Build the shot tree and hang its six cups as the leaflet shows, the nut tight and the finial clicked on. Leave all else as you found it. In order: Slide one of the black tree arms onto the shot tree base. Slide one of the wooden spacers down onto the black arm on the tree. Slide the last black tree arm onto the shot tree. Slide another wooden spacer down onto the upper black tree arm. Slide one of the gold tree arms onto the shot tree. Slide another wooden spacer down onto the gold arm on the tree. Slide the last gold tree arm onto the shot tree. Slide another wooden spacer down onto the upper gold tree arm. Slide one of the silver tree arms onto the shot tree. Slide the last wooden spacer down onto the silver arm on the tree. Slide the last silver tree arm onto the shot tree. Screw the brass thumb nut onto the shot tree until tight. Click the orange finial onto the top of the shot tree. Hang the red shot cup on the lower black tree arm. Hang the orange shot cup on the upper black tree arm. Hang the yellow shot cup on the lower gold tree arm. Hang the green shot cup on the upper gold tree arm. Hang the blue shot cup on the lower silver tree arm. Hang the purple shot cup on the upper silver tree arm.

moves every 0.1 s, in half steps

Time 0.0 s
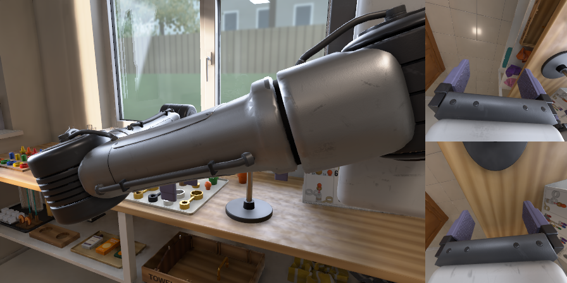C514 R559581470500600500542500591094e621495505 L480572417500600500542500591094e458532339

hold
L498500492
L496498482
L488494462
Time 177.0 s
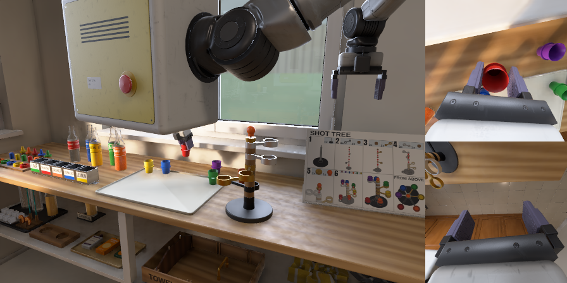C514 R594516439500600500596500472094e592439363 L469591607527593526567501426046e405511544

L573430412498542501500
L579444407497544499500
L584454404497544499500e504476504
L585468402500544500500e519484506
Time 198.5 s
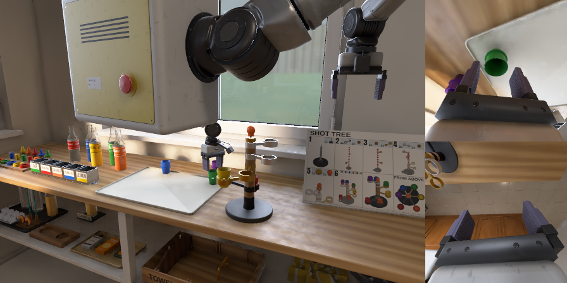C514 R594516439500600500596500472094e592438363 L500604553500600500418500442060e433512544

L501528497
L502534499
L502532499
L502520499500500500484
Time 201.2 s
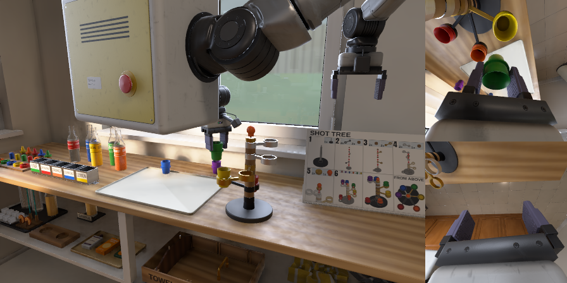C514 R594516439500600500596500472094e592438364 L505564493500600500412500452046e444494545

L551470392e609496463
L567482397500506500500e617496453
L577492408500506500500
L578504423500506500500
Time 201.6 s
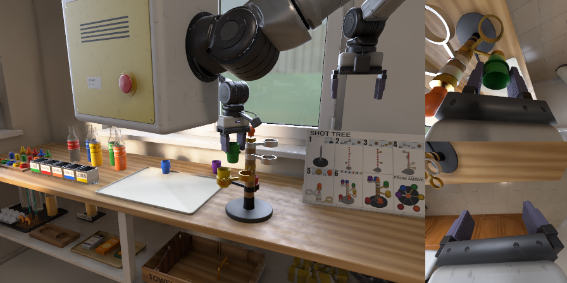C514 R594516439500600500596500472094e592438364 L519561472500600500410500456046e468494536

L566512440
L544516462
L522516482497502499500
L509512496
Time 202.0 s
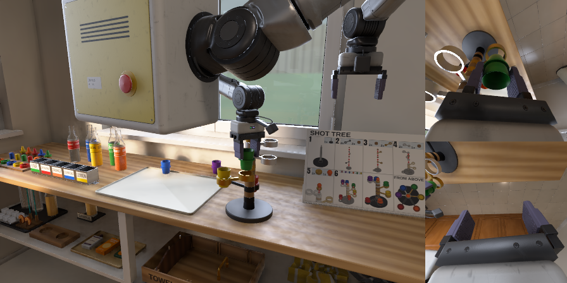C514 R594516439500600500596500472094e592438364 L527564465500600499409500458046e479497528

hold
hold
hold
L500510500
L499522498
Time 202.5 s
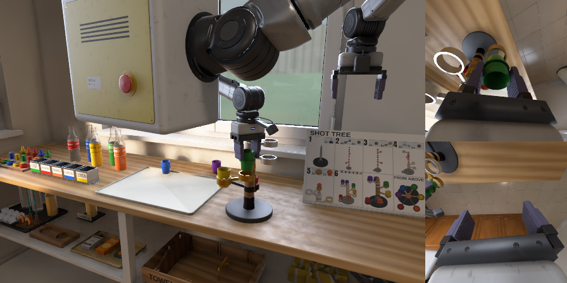C514 R594516439500600500596500472094e592438363 L527565465500600499409500458046e479498527

L499536498
L500542500502500499500
L500536500
L500524500500500500514
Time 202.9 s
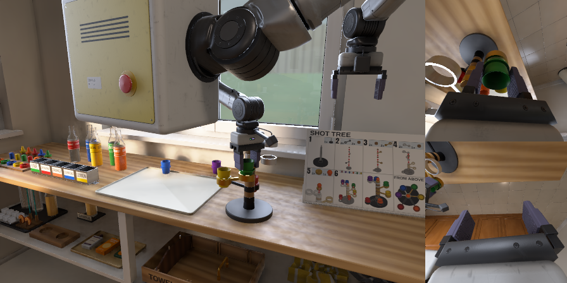C514 R594516439500600500596500472094e592438363 L527573464500600500409500458046e479503526

L501512502
L501506502
hold
hold
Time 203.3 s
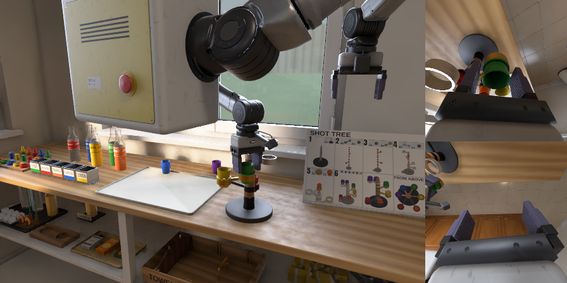C514 R594516439500600500596500472094e592438363 L527575464500600500409500458060e479505526

hold
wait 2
L498488501
L498472501
L494450505
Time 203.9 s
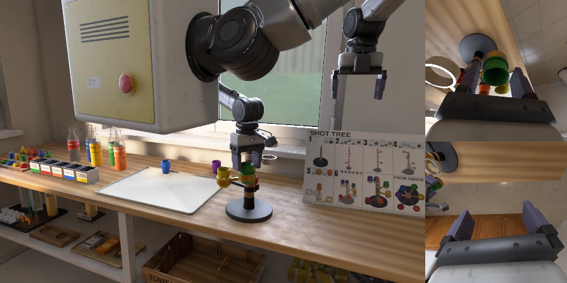C514 R594516439500600500596500472094e592438363 L527572464500600500409500458060e479503527

L484436513e487454518
L460446531500498500500e461454535
L438466551500496500500
L417496566
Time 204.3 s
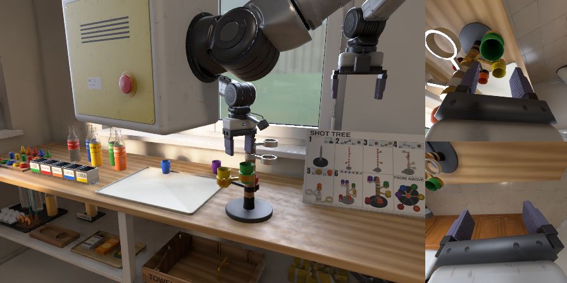C514 R594516439500600500596500472094e592439363 L521562469501600500410500457060e471495534

L408518575501496502500
L407530582501496502500
L410534588500496500500
L415536589500496500500e377502532
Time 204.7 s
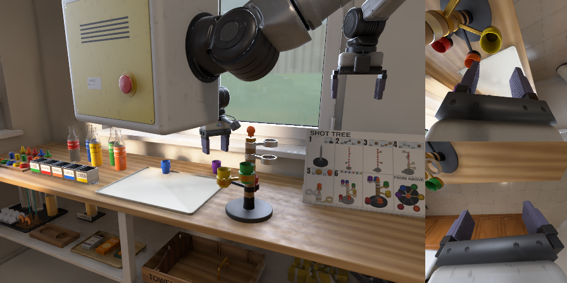C514 R594516439500600500596500472094e592439363 L500566488501600500411500454060e446496545

L418536592500496500500e377496523
L422534595501496502500
L423534596501496502500
L427534599500496500500
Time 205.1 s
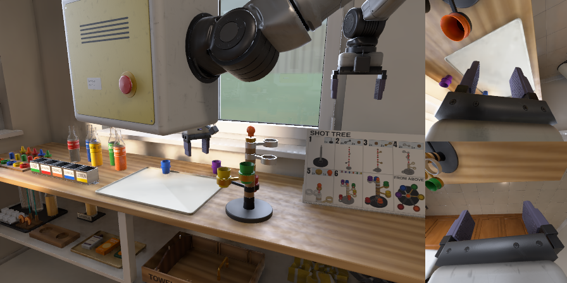C514 R594516439500600500596500472094e592439363 L483574508500600500413500451060e420495548

L427536601500496500500
L429534600500496500500e409492487
L430534602500496500500
L432534605503496501500
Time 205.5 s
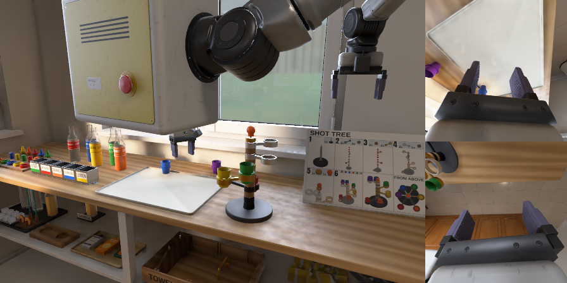C514 R594516439500600500596500472094e592439363 L469581530500600499414500449060e399494546

L433536603501496502500
L436534605500496500500
L442534607500496500500
L444534608502496499500e483506493
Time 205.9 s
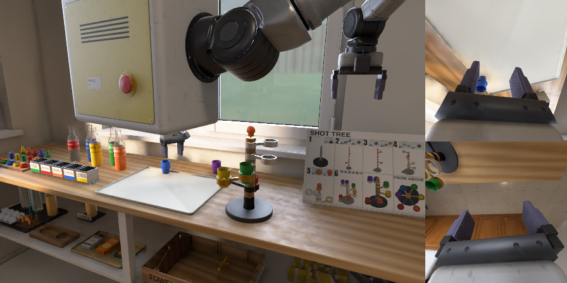C514 R594516439500600500596500472094e592439363 L456588550500600499415500447060e389496543

L448534611502496499500e496508497
L452534615503496501500e510514502
L460536614501496502500e529524508
L469534598500496500500
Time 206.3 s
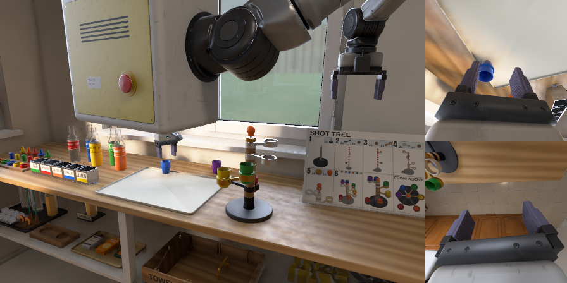C514 R594517439500600500596500472094e592438363 L445596576500600500417500444060e391499543

L474534582
L484530553502498499500
L493526526
L500514509
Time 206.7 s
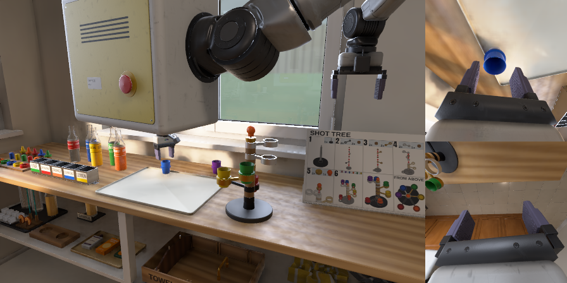C514 R594516439500600500596500472094e592438363 L441602589500600500418500442060e396505544

hold
hold
hold
L502508499
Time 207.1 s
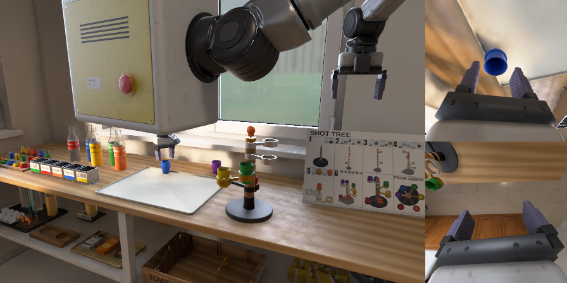C514 R594516439500600500596500472094e592438363 L441603589500600500418500443060e396505544

L504516500
L504528498
L502534499
L500530500
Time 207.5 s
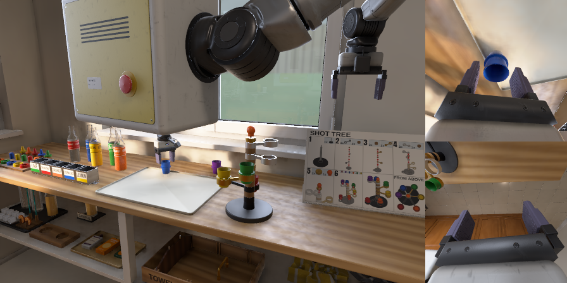C514 R594516439500600500596500472094e592438363 L441607589500600500418500443060e399509544

L500520500500500500484
L500512500
L500508500
hold
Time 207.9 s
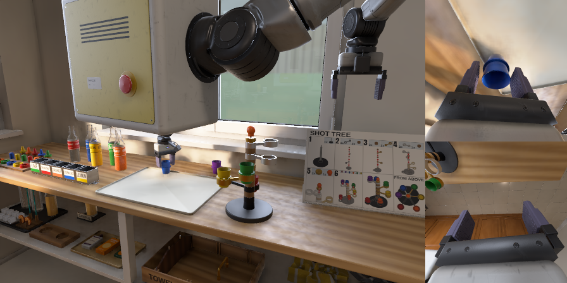C514 R594516439500600500596500472094e592438363 L441612589500600500418500442060e400511543

hold
hold
hold
hold
hold
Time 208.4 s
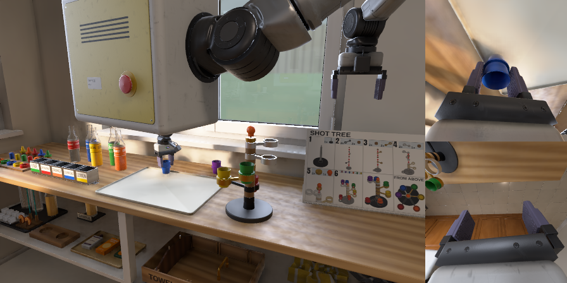C514 R594516439500600500596500472094e592438363 L441612589500600500418500442046e400511543

L500488500
L504474496
L521458485500496500500e496464509
L544448471500494500500
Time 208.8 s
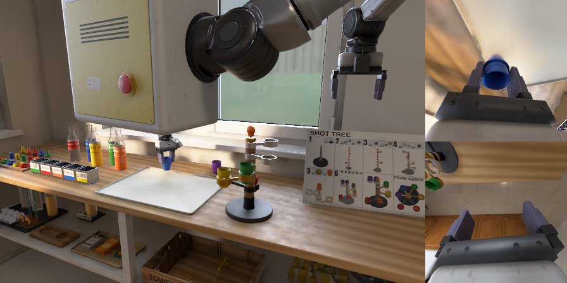C514 R594516439500600500596500472094e592438363 L444605587500600500419500441046e399507544

L570440456500490500500
L584438445498488501500
L592438438498488501500
L596438437500486500500e538466513
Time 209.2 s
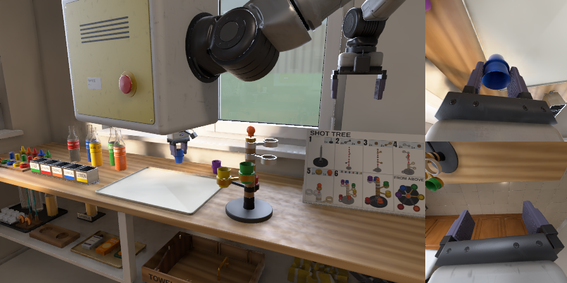C514 R594516439500600500596500472094e592439363 L462592575500600500424500434046e401499546

L596440437500486500500e541466511
L598442436500486500500e555470511
L598444436498486501500e555474508
L598444438498486501500e566472507
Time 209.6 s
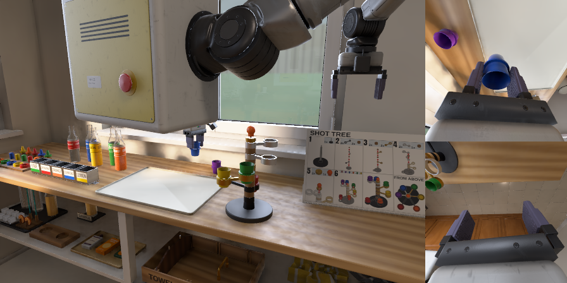C514 R594516439500600500596500472094e592438364 L480581563500600500431500428046e412492548

L596446437498486501500
L598444438499486498500
L600446437499486498500
L598448438500486500500e586474493
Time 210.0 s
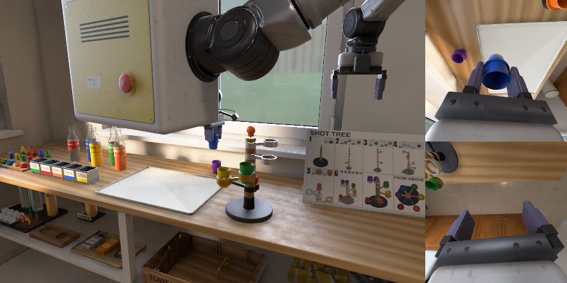C514 R594516439500600500596500472094e592438364 L503568548500600500440500420046e427488548

L600450437500486500500e592470488
L601450438500486500500
L598450438500486500500
L598448433499488498500
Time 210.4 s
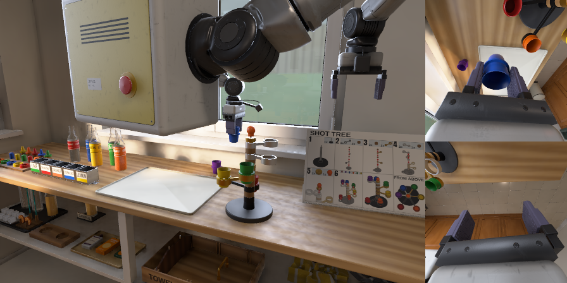C514 R594516439500600500596500472094e592439363 L524557534500600500449500414046e447483545

L593450427499486498500e585478469
L585450420500486500500e582470463
L572448411500486500500e577470462
L560448401500484500500e565468461
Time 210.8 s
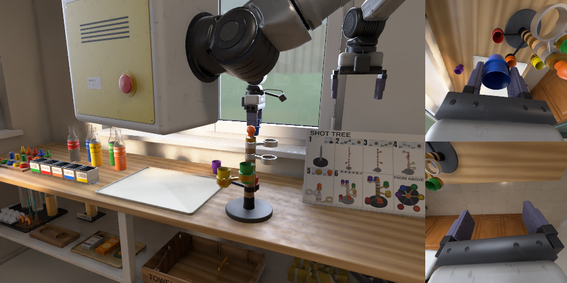C514 R594516439500600500596500472094e592438364 L540548519500600500457500410046e464477537

L542448392500484500500
L527452384500486500500
L514462381500486500500
L506478383500486500500e544476462
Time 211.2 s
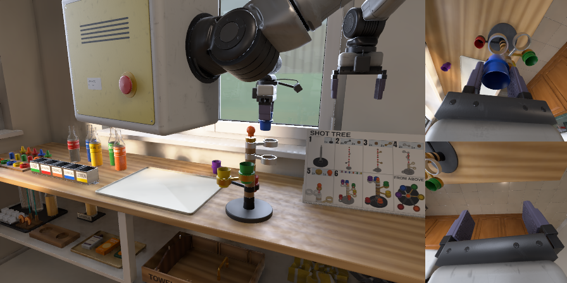C514 R594516439500600500596500472094e592439363 L546538491500600501468500405046e475471529

L501506394497488499500e544486462
L501538417497492499500e540510469
L500566446500494500500
L499576471
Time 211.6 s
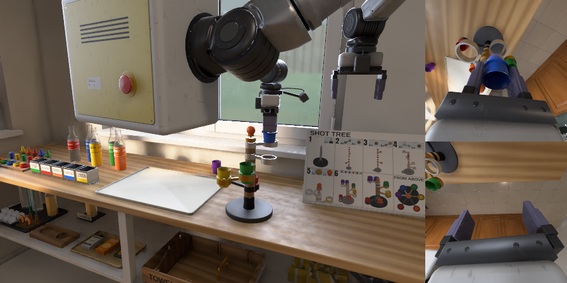C514 R594516439500600500596500472094e592439363 L546545476500600500474500404046e484472522

L499562489
L499540498
L500520500
hold
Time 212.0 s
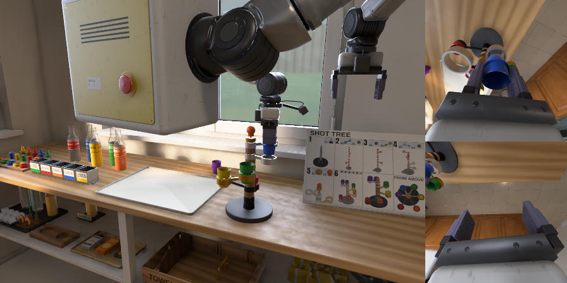C514 R594516439500600500596500472094e592439363 L546554475500600500474500403046e486478521

hold
hold
L500510500
L500522500
L500536500
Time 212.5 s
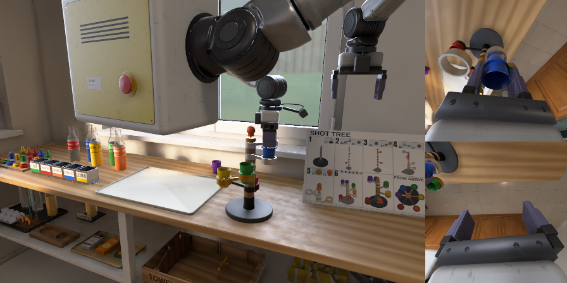C514 R594516439500600500596500472094e592439363 L546558475500600500474500403046e486480521

L501542502e505524497
L501536502e508516494
L500524500500500500514
L500512500
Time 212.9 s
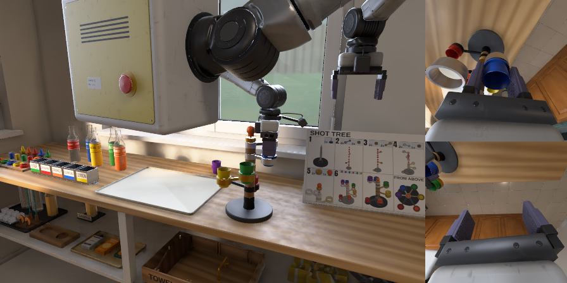C514 R594516439500600500596500472094e592438363 L546564475500600500474500403048e488484520

L500504500
L500502500
hold
hold
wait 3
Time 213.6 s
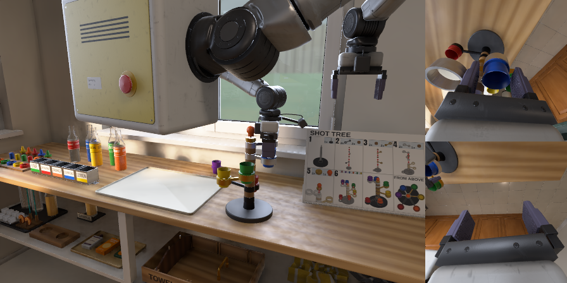C514 R594516439500600500596500472094e592438363 L546565475500600500474500403060e488484520

L500488500
L500472500
L501448506500498500500
L501430515500496500500
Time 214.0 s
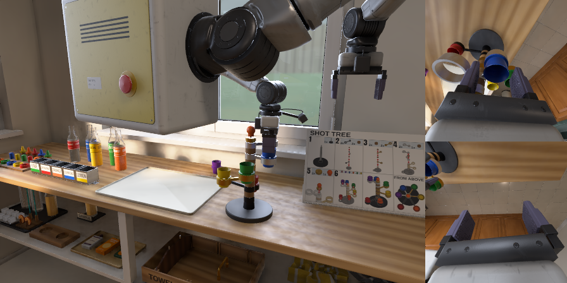C514 R594516439500600500596500472094e592438363 L546561475500600500474500403060e487481521

L504430540499492498500
L506446566497488495500e462466528
L508474597498484492500
L508500614498480492500
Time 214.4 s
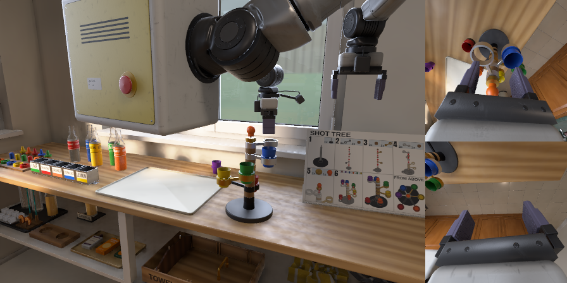C514 R594516439500600500596500472094e592439363 L547548485503600499481500402060e479474527

L504520621500478491500
L497532620499476489500
L486540619499476489500e444524537
L475548615502476490500
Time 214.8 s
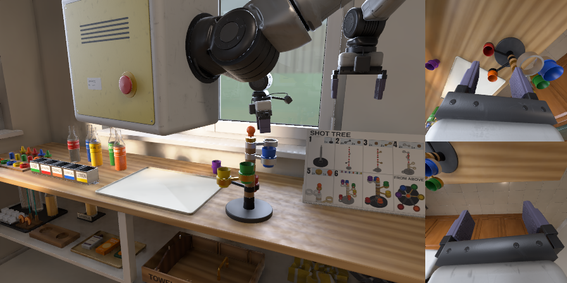C514 R594516439500600500596500472094e592439363 L547554514511599499499499400060e468480535

L465552609502476490500
L457558602502478490500
L452560600502478490500e440534528
L448560597502478490500e442530522
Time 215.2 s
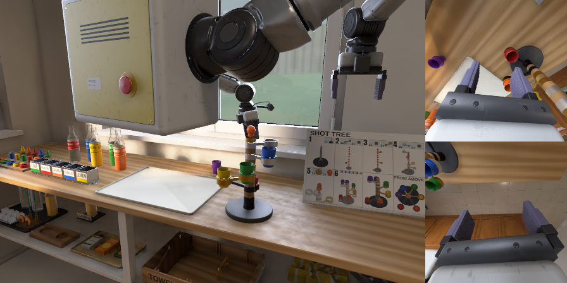C514 R594516439500600500596500472094e592439363 L539566537518598503516500401060e456488541

L447558596504478489500
L444560597504478489500
L444560597504476491500
L444558597504476491500e457538508
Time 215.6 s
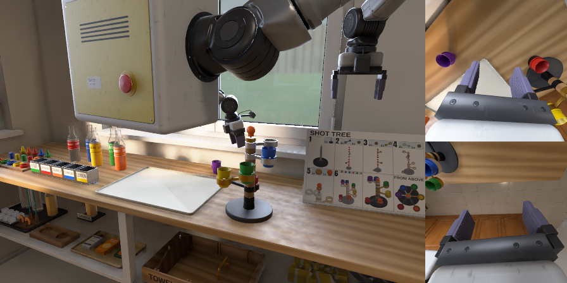C514 R594516439500600500596500472094e592438363 L529577555524597507530500405060e444496545

L444556595504478491500e460536504
L441558597504478491500e465540502
L442560594504478491500e472544498
L443558591504478491500e478550495
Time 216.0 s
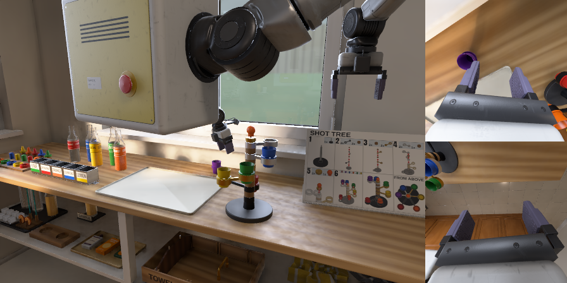C514 R594516439500600500596500472094e592438363 L515591578528595515547500412060e437505545

L452554578505482493500e489548492
L461548564504486496500e496544488
L478538540503490496500e506534490
L489528519
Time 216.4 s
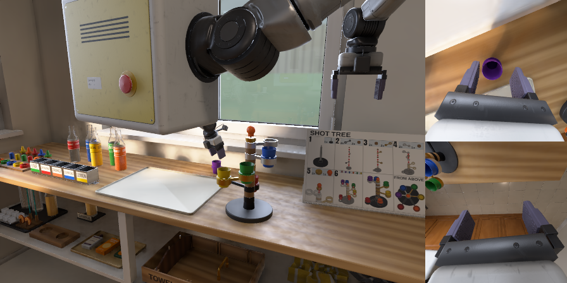C514 R594516439500600500596500472094e592438363 L507601592530593521557500418060e436514543

L496514506502498499500
hold
hold
hold
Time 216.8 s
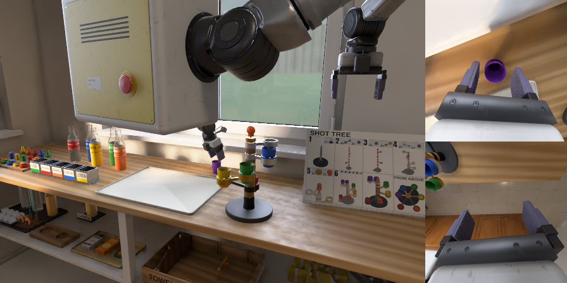C514 R594516439500600500596500472094e592438363 L506603593531593522558500418060e436515543

hold
hold
L503498501
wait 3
L500508500
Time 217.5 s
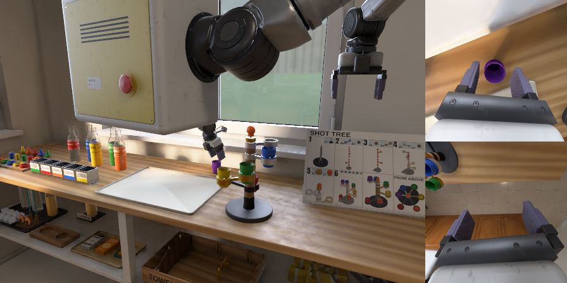C514 R594516439500600500596500472094e592438363 L507603593530593522558500418060e436515543

L502516499
L502526499
L502534499
L500530500
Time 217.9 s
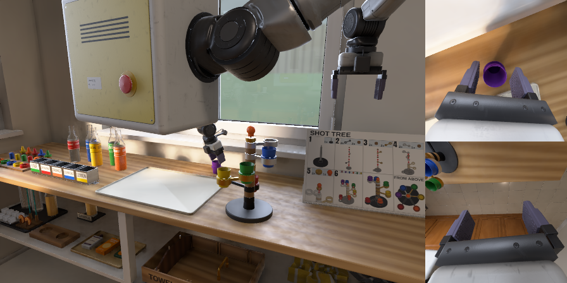C514 R594516439500600500596500472094e592438363 L507608593530593522558500418060e439520541

L500522500500500500484
L498512501
L500506500
L500502500
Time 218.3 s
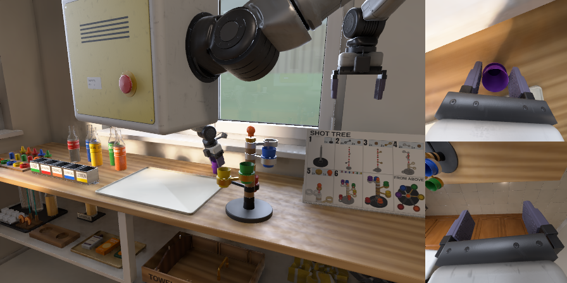C514 R594516439500600500596500472094e592438363 L507611593530593522558500418047e440522540

hold
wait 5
L497502499
hold
hold
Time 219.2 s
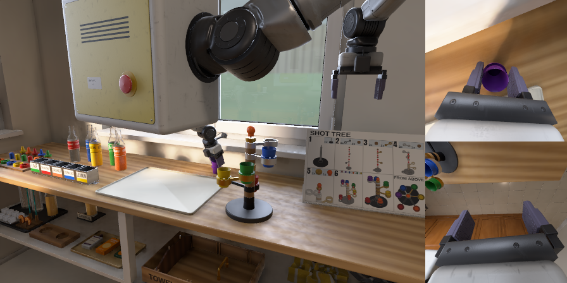C514 R594516439500600500596500472094e592438363 L507611593531593522558500418046e440522540

L499490498
L504478494
L513458478
L522442455e484438526
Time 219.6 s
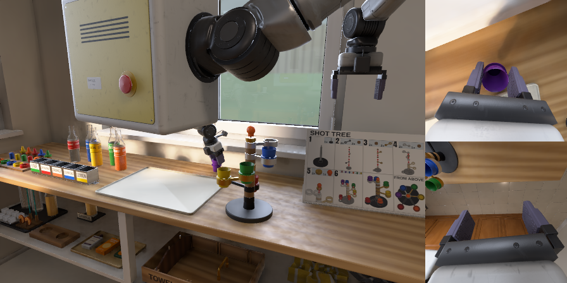C514 R594516439500600500596500472094e592438363 L507608592530593522558500418046e438518542

L533428432e486422525
L540422415e492424520
L547418405e500428513
L548420403e511438508
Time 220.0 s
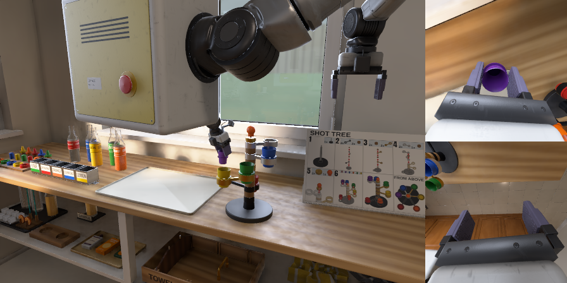C514 R594516439500600500596500472094e592438363 L515590574531593522558500418046e436502546

L549420402e515444504
L550422399e522448500
L550422399e528454497
L550422399e536456496
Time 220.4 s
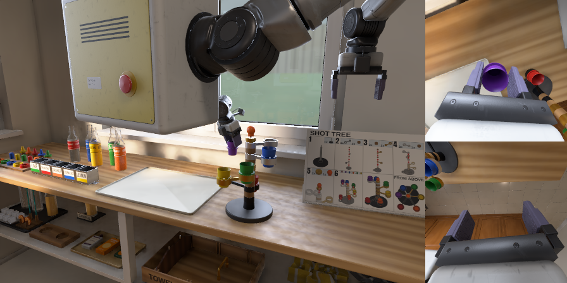C514 R594516439500600500596500472094e592439363 L525574553531593522558500418046e440491546

L550422399e542456490
L549424402e551456486
L548426400e555456481
L549428397e560458477
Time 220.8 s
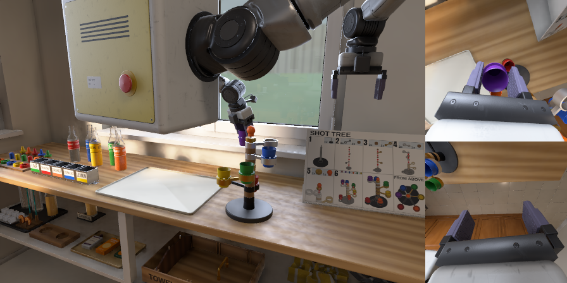C514 R594516439500600500596500472094e592438364 L535558531531593522558500418046e450482543

L551430396e564462472
L551432396e568460466
L551438396e570462461
L548448400e570468456
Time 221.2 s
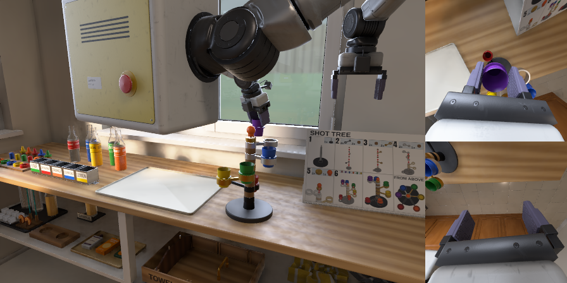C514 R594516439500600500596500472094e592438364 L546543509530593522558500418046e464473536

L542468414
L532492435
L519510462
L508522485
